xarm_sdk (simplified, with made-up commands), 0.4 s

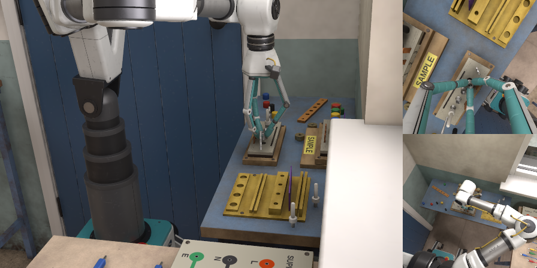R 491 -162 58, 0 0 -100, -100 0 0, 8, tips 0 -10 199, 10 5 200, -9 6 200. Base. Camera 668 -1287 569, -25 88 -41, 97 25 -7
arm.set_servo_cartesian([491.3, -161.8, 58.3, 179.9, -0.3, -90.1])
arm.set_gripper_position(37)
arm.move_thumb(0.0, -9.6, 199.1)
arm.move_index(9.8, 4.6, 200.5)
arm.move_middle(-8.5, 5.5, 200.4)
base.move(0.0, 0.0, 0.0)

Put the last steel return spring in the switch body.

arm.set_servo_cartesian([491.7, -161.8, 52.1, 180.0, -0.2, -90.0])
arm.set_gripper_position(0)
arm.move_thumb(0.0, 0.5, 195.6)
arm.move_index(-3.5, -3.6, 194.7)
arm.move_middle(5.0, -2.9, 194.8)
base.move(0.1, 0.0, 0.0)
